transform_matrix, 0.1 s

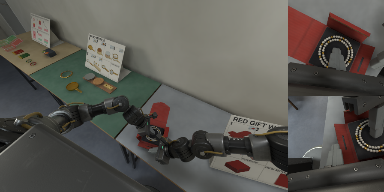R 341 105 32, -8 64 -77, 99 12 -1, 0. L 442 143 29, 21 -47 -86, -92 -39 -1, 0. Base. Camera 119 36 726, 59 30 -74, 46 -89 0
right matrix: -0.091 0.992 -0.083 0.341 0.761 0.123 0.636 0.105 0.642 -0.005 -0.767 0.032; gripper: 0.000
left matrix: 0.330 -0.920 0.211 0.442 -0.789 -0.392 -0.473 0.143 0.518 -0.010 -0.855 0.029; gripper: 0.000
base: 0.000 0.000 0.000

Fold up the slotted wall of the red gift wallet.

right matrix: -0.091 0.993 -0.075 0.352 0.759 0.118 0.640 0.108 0.644 0.001 -0.765 0.042
left matrix: 0.332 -0.921 0.203 0.441 -0.790 -0.390 -0.474 0.142 0.516 -0.003 -0.857 0.026
